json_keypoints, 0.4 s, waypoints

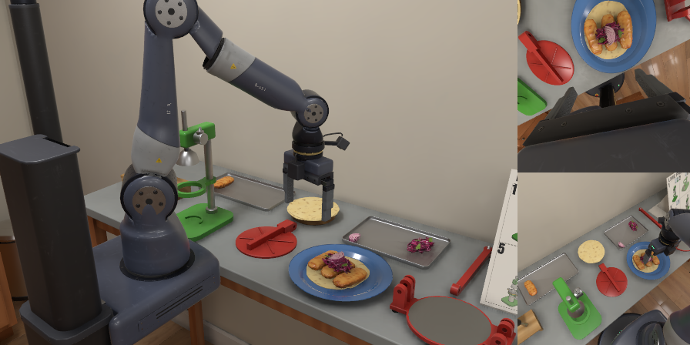R 319 -219 190, 0 1 -100, -20 -98 0, 110. Base. Camera -540 -811 690, 71 60 -37, 64 -77 -2
{"arm": {"points": [319.4, -219.9, 309.7, 332.2, -155.7, 190.0, 305.7, -283.0, 189.5]}, "base": [0.0, 0.0, 0.000]}

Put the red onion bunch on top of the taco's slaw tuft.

{"done": true}
